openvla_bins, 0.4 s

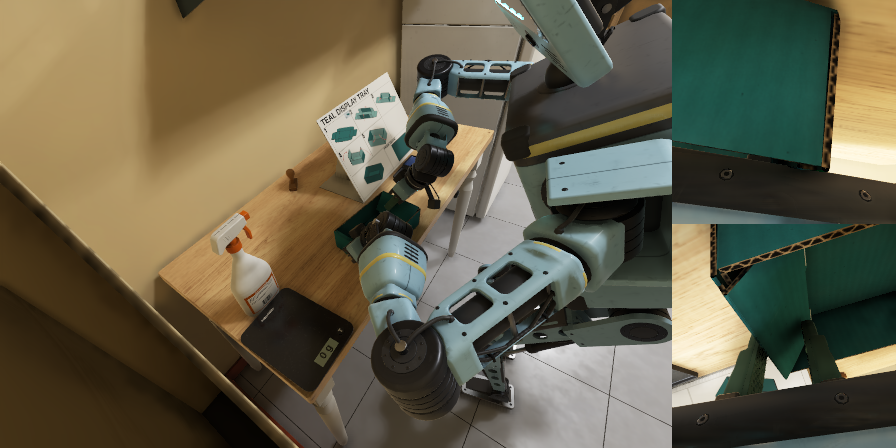R 173 -64 910, -32 44 84, -70 49 -52, 33. L 38 67 838, -39 24 89, -68 57 -46, 9. Base. Camera 658, -12 -71 -69

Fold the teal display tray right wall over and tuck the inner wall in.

136 137 143 159 126 125 0 128 128 128 128 128 128 13 128 128 128
